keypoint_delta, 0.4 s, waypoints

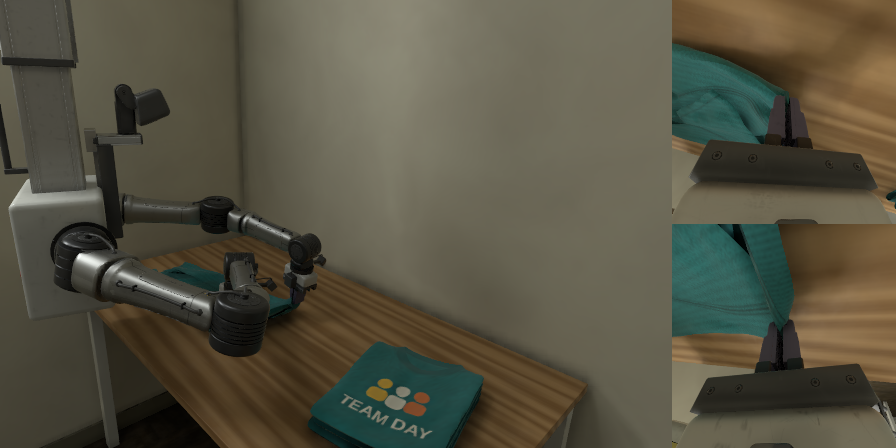R -259 619 1103, -14 98 14, 69 20 -70, 4. L -101 620 1252, -14 98 14, 69 20 -70, 4. Base. Camera 690, 1 29 96, 100 -3 0

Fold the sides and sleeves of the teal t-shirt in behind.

R484440518497498501491498508 L484439518499500502493496508 B500500500
